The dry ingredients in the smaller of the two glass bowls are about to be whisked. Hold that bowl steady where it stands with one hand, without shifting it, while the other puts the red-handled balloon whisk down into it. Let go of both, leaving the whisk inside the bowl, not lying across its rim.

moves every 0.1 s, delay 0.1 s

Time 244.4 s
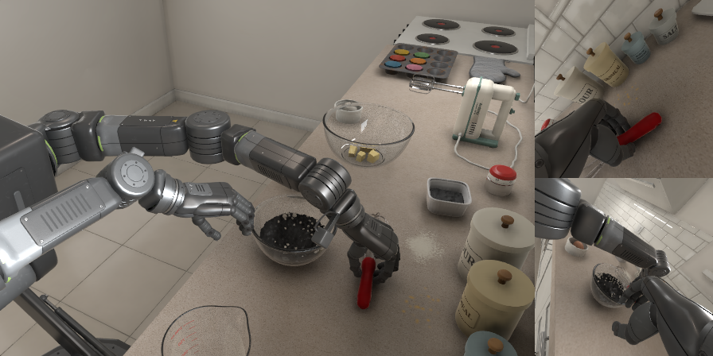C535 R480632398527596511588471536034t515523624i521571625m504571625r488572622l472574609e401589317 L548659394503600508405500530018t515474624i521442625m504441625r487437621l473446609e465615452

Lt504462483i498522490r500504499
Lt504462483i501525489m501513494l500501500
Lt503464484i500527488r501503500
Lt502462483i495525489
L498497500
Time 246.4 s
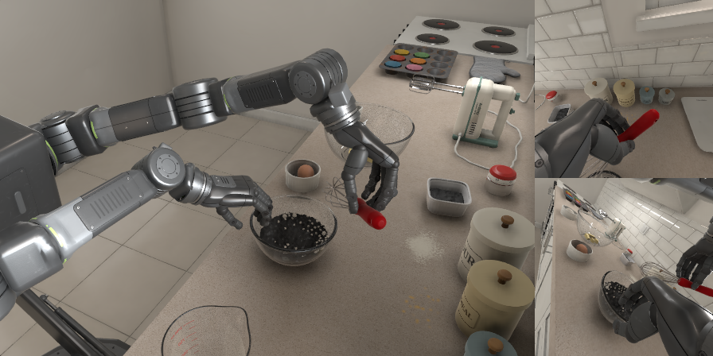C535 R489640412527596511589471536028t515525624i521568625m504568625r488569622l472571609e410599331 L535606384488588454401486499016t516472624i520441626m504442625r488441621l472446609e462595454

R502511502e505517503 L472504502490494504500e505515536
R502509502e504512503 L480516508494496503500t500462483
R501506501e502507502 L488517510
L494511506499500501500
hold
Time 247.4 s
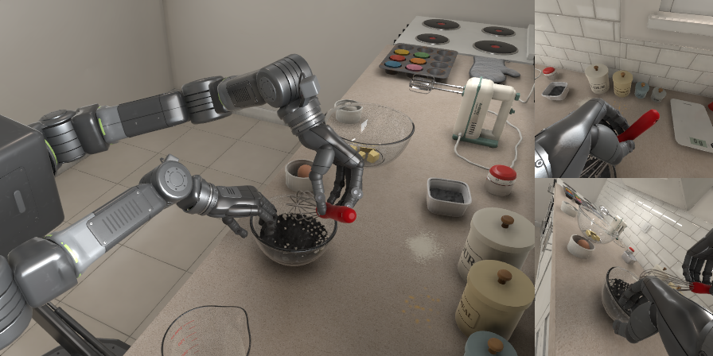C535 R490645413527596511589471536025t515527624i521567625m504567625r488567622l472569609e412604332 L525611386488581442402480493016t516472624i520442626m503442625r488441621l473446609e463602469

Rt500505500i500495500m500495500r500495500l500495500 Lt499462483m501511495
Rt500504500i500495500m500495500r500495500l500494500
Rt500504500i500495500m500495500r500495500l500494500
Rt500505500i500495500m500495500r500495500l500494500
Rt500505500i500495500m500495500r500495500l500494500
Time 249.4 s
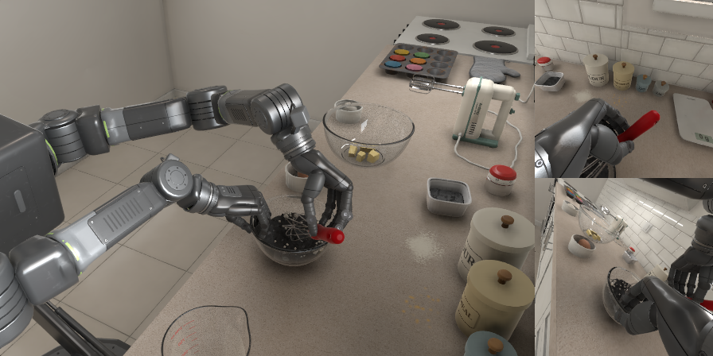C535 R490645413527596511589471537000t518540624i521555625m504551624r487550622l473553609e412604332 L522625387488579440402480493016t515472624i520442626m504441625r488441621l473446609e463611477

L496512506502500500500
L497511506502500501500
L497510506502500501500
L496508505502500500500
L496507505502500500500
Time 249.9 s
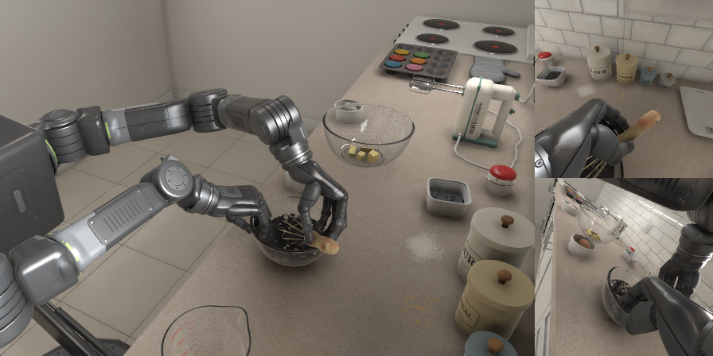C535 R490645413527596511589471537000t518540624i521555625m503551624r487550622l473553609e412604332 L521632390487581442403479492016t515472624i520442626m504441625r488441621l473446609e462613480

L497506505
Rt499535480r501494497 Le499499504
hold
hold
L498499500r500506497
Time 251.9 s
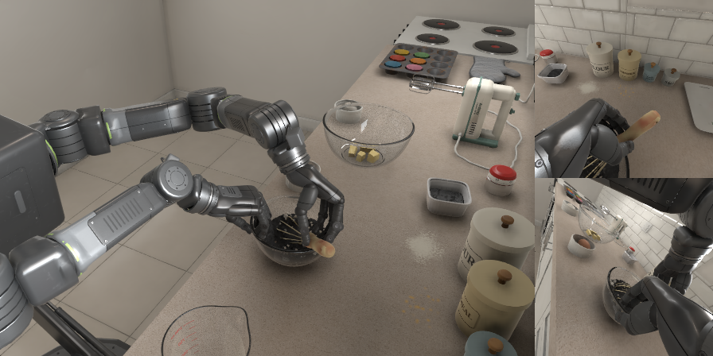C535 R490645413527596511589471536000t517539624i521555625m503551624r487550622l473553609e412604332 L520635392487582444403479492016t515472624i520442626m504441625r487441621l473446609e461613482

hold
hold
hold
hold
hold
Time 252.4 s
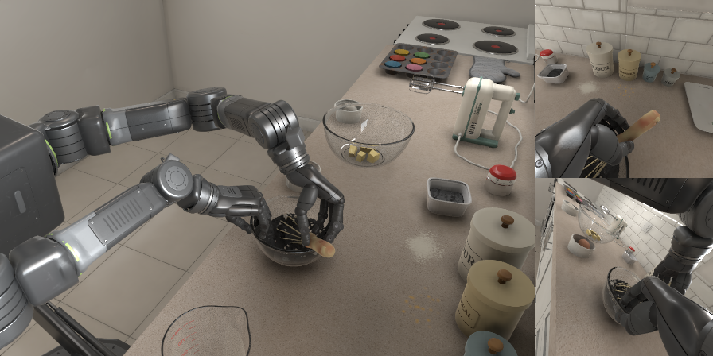C535 R490645413527596511589471536000t517539624i521555625m503551624r487550622l472553609e412604332 L520635392487582444403479492016t515472624i520442626m504441625r487441621l473446609e461613482

hold
hold
Rt495535480r501493496l498496499
hold
hold
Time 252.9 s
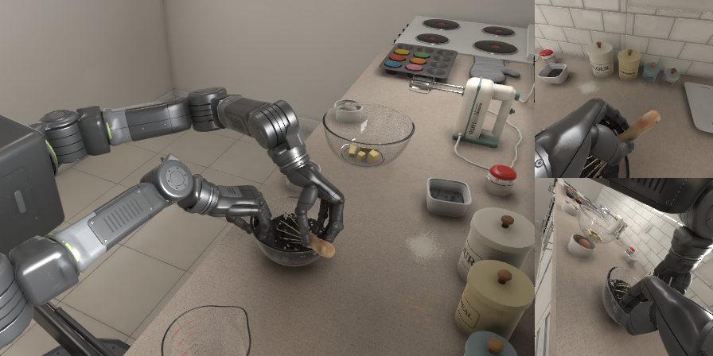C535 R490645413527596511589471537000t517539624i521555625m503551624r487550622l472553609e412604332 L520635392487582444403479492016t515472624i520442626m504441625r487441621l473446609e461613482

Rr502494497l499498499
hold
hold
hold
hold
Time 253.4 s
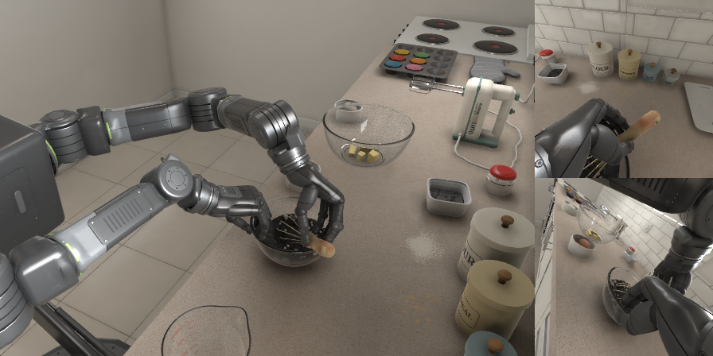C535 R490645413527596511589471536000t517539624i521555625m503551624r488550621l472553609e412604332 L520635392487582444403479492016t515472624i520442626m504441625r487441621l473446609e462613482

hold
Rt494535481l499496499
hold
hold
hold
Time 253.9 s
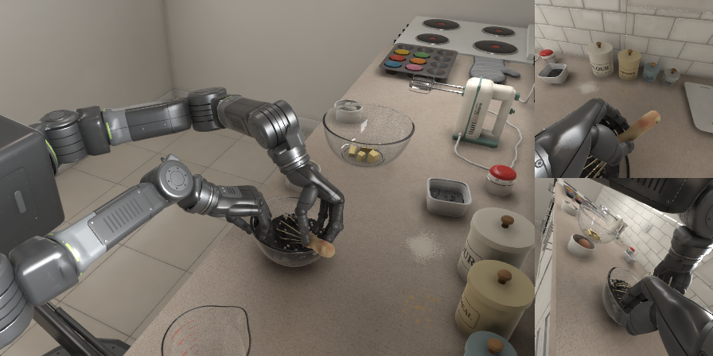C535 R490645413527596511589471536000t516539624i521555625m503551624r488550621l472553610e412604332 L520635392487582444403479492016t515472624i520442626m504441625r487441621l473446609e461613482

hold
Rt494535480l500497499
hold
hold
hold
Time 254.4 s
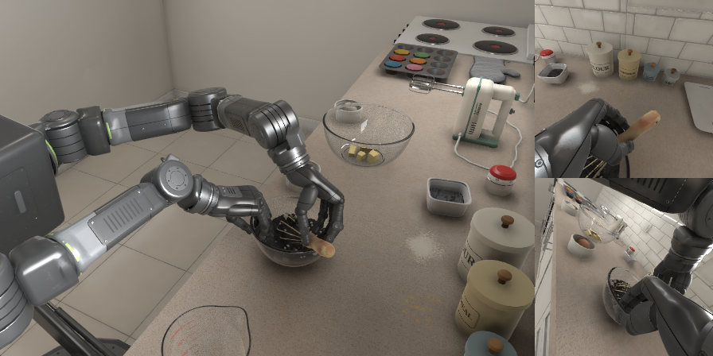C535 R490645413527596511589471536000t516539624i521555625m503551624r488550621l472553610e412604332 L520635392487582444403479492016t515472624i520442626m504441625r487441621l473446609e462613482

hold
Lt499463484
hold
hold
hold
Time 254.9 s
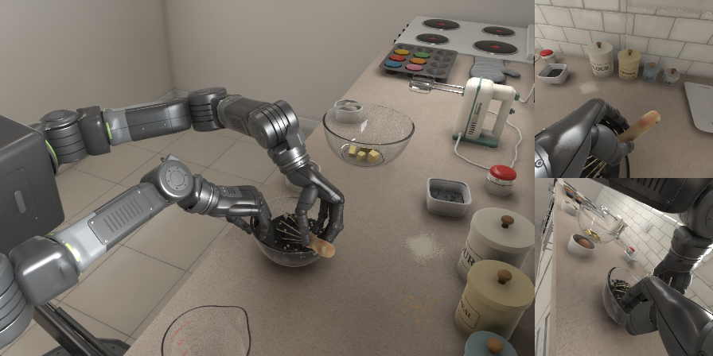C535 R490645413527596511589471536000t516539624i521555625m503551624r488550621l472553610e412604332 L520635392487582444403479492016t515472624i520442626m504441625r487441621l473446609e462613482

hold
hold
hold
hold
hold
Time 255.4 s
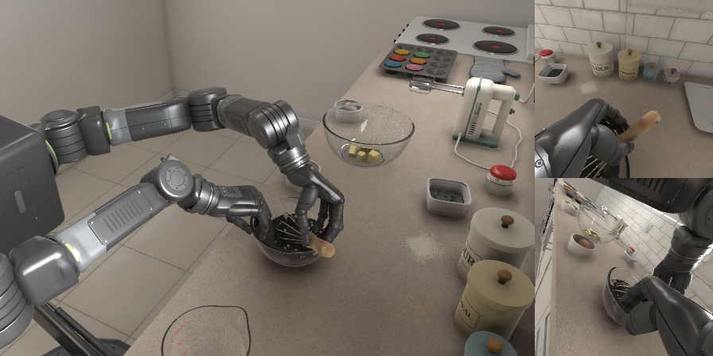C535 R490645413527596511589471536000t516539624i521555625m503551624r488550621l472553610e412604332 L520635392487582444403479492016t515472624i520442626m504441625r487441621l473446609e461613482

hold
hold
hold
hold
Li499525487
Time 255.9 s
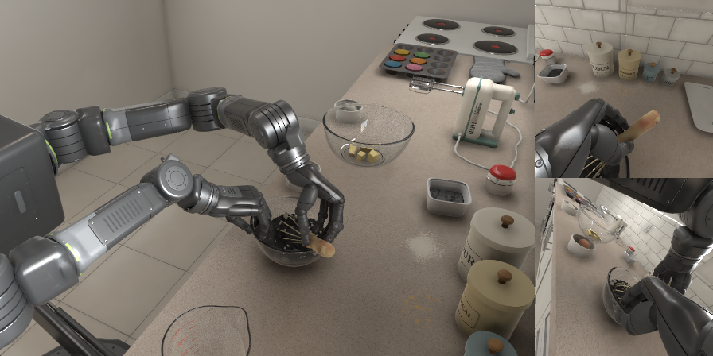C535 R490645413527596511589471536000t516539624i521555625m503551624r488550621l472553610e412604332 L520635392487582444403479492016t515472624i520442626m504441625r487441621l473446609e462613482

hold
hold
Rt493535481m502494497l501496499 Li498523489m501509496
hold
hold
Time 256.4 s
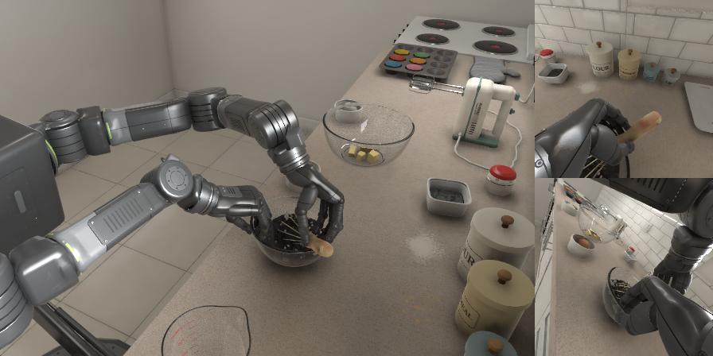C535 R490645413527596511589471536000t516539624i521555625m505551624r488550621l472553610e412604332 L520635392487582444403479492016t514473624i521443625m504442625r488441620l473446609e462613482

Rm500496498 Li499524488
hold
hold
Li498523489
hold
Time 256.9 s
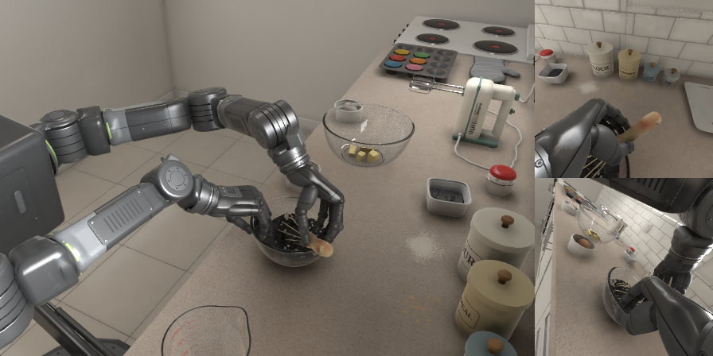C535 R490645413527596511589471536000t516539624i521555625m505551624r488550621l473553610e412604332 L520635392487582444403479492016t514473624i522443625m504442625r488441621l473446609e461613482

hold
Li499524488
hold
hold
Lt501462483i497523489
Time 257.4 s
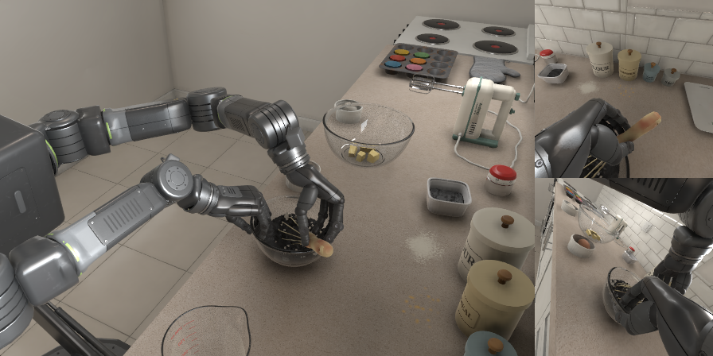C535 R490645413527596511589471536000t516539624i521555625m505551624r488550621l473553610e412604332 L520635392487582444403479492016t514473624i522443625m504442625r487441621l473446609e461613482

Lt500474492i498515494m500506498r500503499
Lt500494499i499504499m500501500r500501500
Lt500501500i500499500m500499500r500499500l500499500
Lt499501500i500499500m500498500r500498500l500498500
Lt499501499i500498499r500497500l500497500
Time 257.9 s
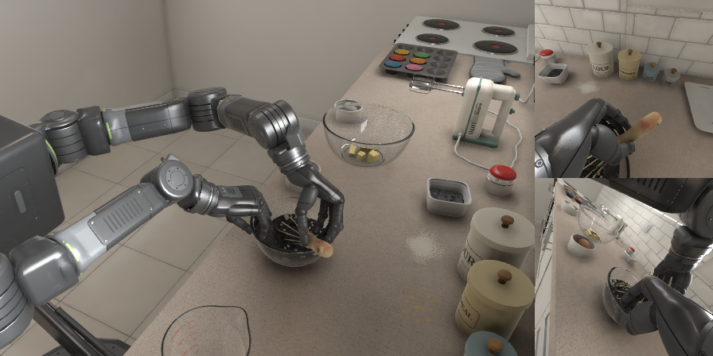C535 R490645413527596511589471536000t516539624i521555625m505551624r488550621l473553610e412604332 L520635392487582444403479492020t515476625i522441626m504441625r487440621l473446609e461613482

Lt499501499i500498499m500497499r500497500l500497500
Lt500504500i500491500m500493500r500493500l500491500
Lt501505500i499488500m500490500r500491501l500485500
Lt501501500i499491500
Ll500491500
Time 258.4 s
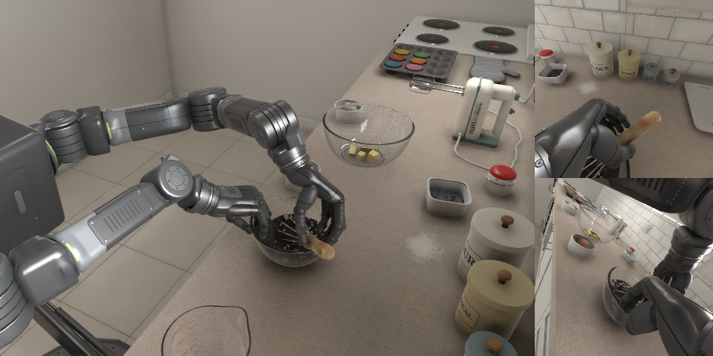C535 R490645413527596511589471536000t516539624i521555625m505551624r488550621l473553610e412604332 L520634392487581444403479492031t514479624i522433625m504434625r487432621l472435609e461613482

Rt497523490i499486494m500497499r501496498l500497499 L499496501t501500500i499497500m500496500r500497500l500494500
Rt498506498i500497499m500499500r500499500l500499500 L500489506t500506500i499492500m500491500r500492500l500491500
Rt500499500i500501500m500501500r500501500l500501500 L501480512t500512500i500487500m500487500r500487500l501490500
Rt499499500i500501500m500502500r500502500l500502500 L502472518r500489500
Rt499498500i500502500m500502500r500502499l500502500 L502467523
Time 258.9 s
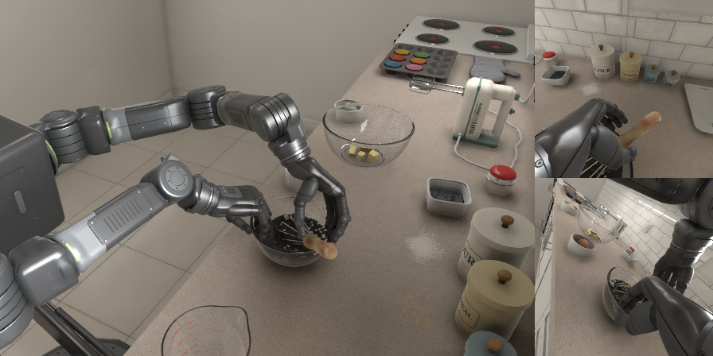C535 R490645413527596511589471536002t517538624i522556625m505552625r488551622l473554610e412604332 L521631395487581444403479492048t515485624i521421625m504421625r487421622l473420609e461612483

Rt499498500i500502500m500503500r500502500l500502500 L501464525l500497500
R497496499t499493500i500507500m500508500r500508500l499508499 L500463525l499497500
R495487498t499489500i500513500m500513501r500517500l499513500 L499465524l499497500
R492477497t499490500i500511500m499512501r500514500l500511500 L499469522e495486507
R487468495i499505500r500510500l500508500 L499474519
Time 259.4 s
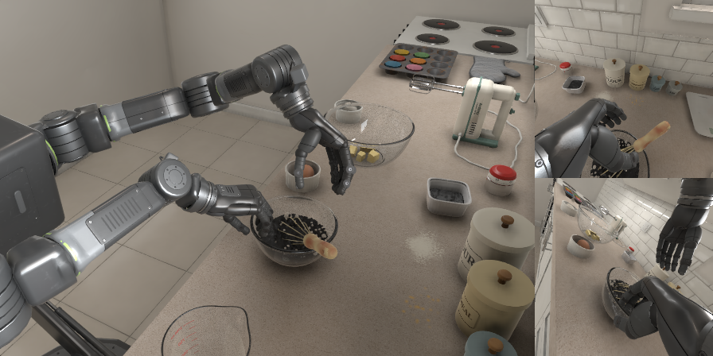C535 R489642412527596511589471536022t516528624i522567626m505564625r488564622l473565610e411602331 L522611409487581443403479492060t515491624i521416625m504416625r487415622l472413609e458604488

R484463493t499499500i499498500m499502500r500502500 L498480514
R481460491t499495500i500503500m500506500r500505500l499507499 L498488507
R480460490t500490500i500509500m500511500r500510500l500511500
R481463490t500485500i500515500m500515500r500513500l500515500
R482467491r500511500
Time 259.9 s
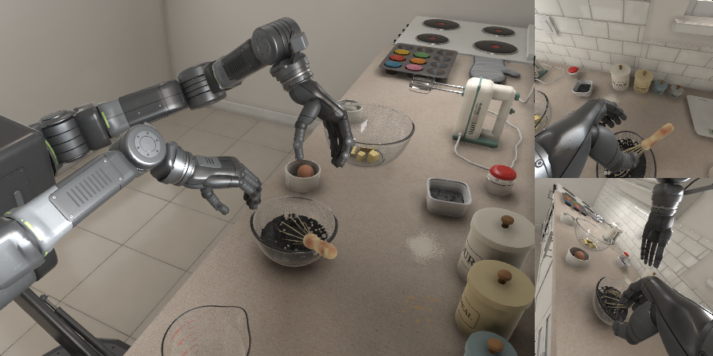C535 R481622408527596511589471536042t515519624i521575626m504576626r488576622l473578610e405590325 L521604414487582444403479492060t515491624i521416625m504416625r487415622l472413609e457602489

R483472492
R487479493
R492488496
hold
R499499500
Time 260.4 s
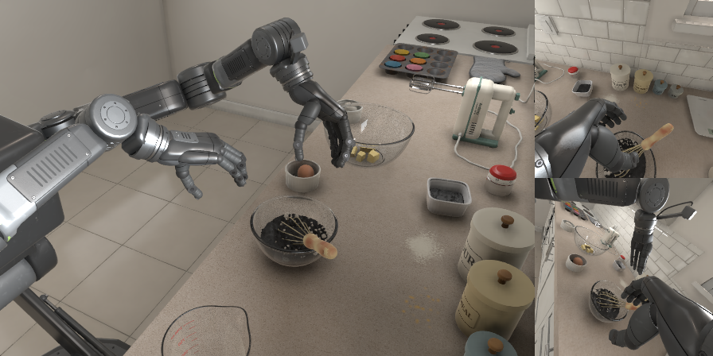C535 R475612405527596511589471536059t515510624i521584626m504584625r488584622l473587609e402586322 L521604414487582444403479492060t515491624i521416625m504416625r487415622l472413609e457602489

hold
hold
hold
hold
L498498499
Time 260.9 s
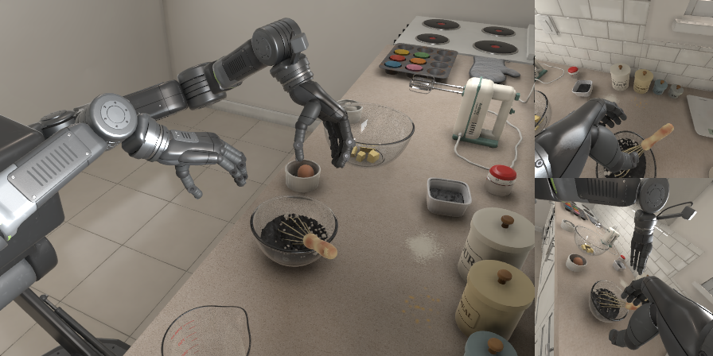C535 R475612405527596511589471536059t515510624i521584626m504584625r488584622l473587609e402586322 L521605414487582444403479492060t515491624i521416625m504416625r487415622l472413609e457602489

hold
L498498500
L498498500
hold
hold
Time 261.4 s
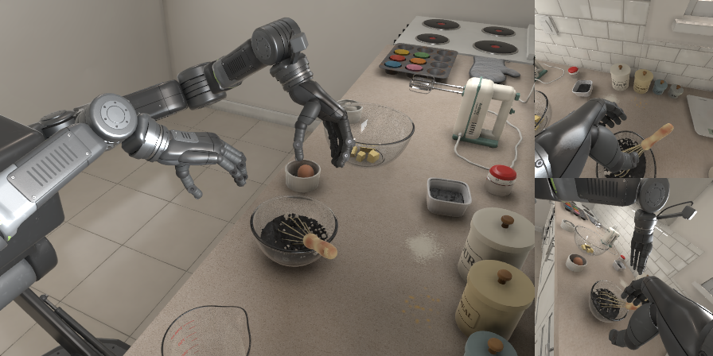C535 R475612405527596511589471536059t515510624i521584626m504584625r488584622l473587609e402586322 L521604414487582444403479492060t515491624i521416625m504416625r487415622l472413609e457602489

hold
hold
hold
hold
hold
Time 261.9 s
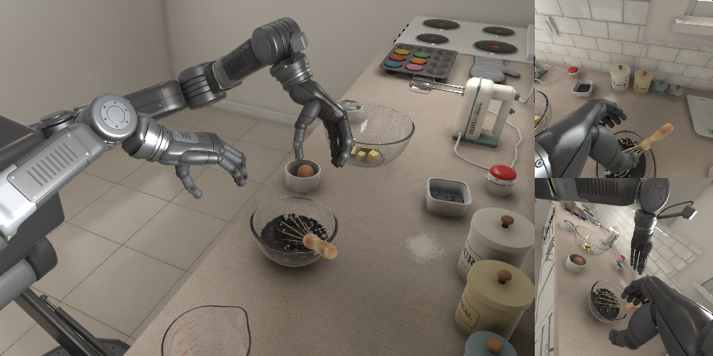C535 R475612405527596511589471536059t515510624i521584626m504584625r488584622l473587609e402586322 L521604414487582444403479492060t515491624i521416625m504416625r487415622l472413609e457602489

hold
hold
hold
hold
hold
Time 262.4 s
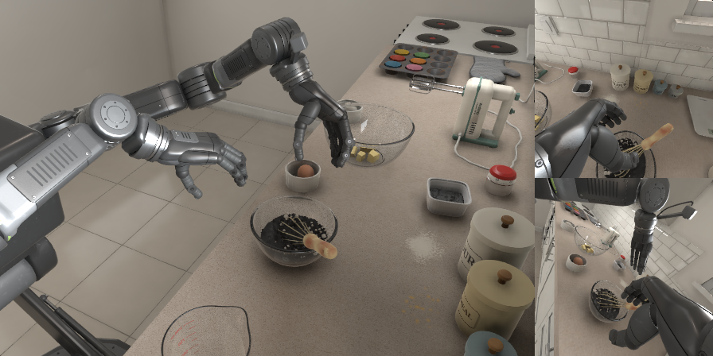C535 R475612405527596511589471536059t515510624i521584626m504584625r488584622l473587609e402586322 L521604414487582444403479492060t515491624i521416625m504416625r487415622l472413609e457602489

hold
hold
hold
hold
hold
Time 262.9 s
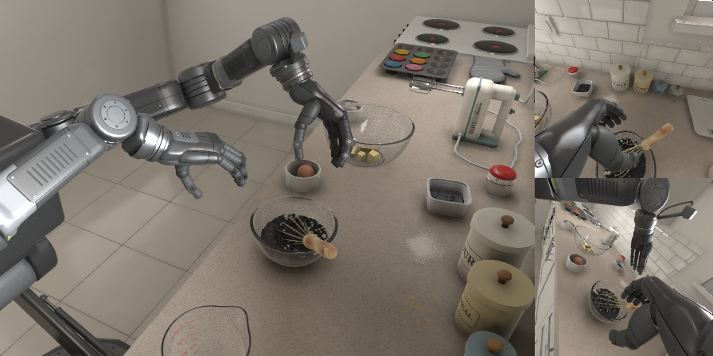C535 R475612405527596511589471536059t515510624i521584626m504584625r488584622l473587609e402586322 L521604414487582444403479492060t515491624i521416625m504416625r487415622l472413609e457602489

hold
hold
hold
hold
hold
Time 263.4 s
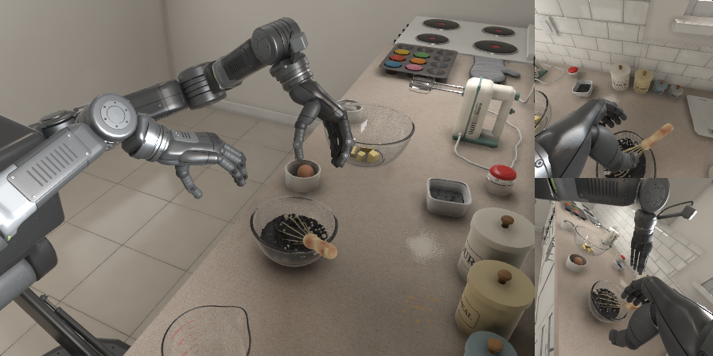C535 R475612405527596511589471536059t515510624i521584626m504584625r488584622l473587609e402586322 L521604414487582444403479492060t515491624i521416625m504416625r487415622l472413609e457602489

done
